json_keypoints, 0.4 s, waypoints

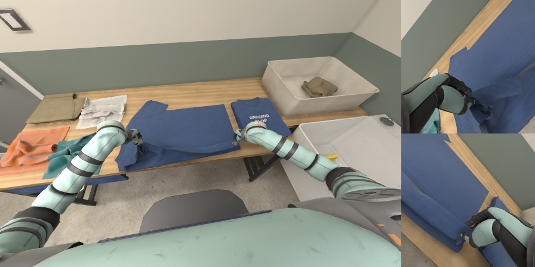R 404 -259 865, -16 0 -99, 99 -1 -16, 0, tips 16 39 102, 19 51 106, 3 45 104. L 427 226 931, -16 0 -99, -99 1 16, 0, tips 16 -40 101, 19 -52 106, 5 -45 104. Base. Head -9 54. Camera 77 -11 1484, 55 -9 -83, -15 -99 0
{"right": {"points": [422.7, -259.7, 983.8, 393.7, -259.1, 866.9, 413.4, -259.2, 863.7], "thumb": [15.6, 39.5, 102.1], "index": [18.7, 51.5, 105.8], "middle": [3.3, 45.1, 103.6]}, "left": {"points": [446.3, 225.8, 1049.8, 416.9, 226.1, 933.0, 436.6, 225.9, 929.7], "thumb": [15.7, -40.5, 101.3], "index": [18.8, -51.7, 105.8], "middle": [4.6, -45.1, 103.8]}, "base": [0.0, 0.0, 0.000], "head": [-0.150, 0.951]}

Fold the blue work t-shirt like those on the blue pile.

{"right": {"points": [441.8, -260.0, 973.1, 406.6, -259.3, 857.9, 426.2, -259.5, 853.7], "thumb": [18.8, 69.5, 81.7], "index": [15.9, 24.5, 91.4], "middle": [4.6, 36.3, 98.1]}, "left": {"points": [492.2, 226.5, 1021.6, 456.9, 226.5, 906.5, 476.5, 226.4, 902.2], "thumb": [17.8, -67.6, 82.6], "index": [16.0, -23.8, 91.5], "middle": [3.7, -36.5, 99.1]}, "head": [-0.151, 0.950]}
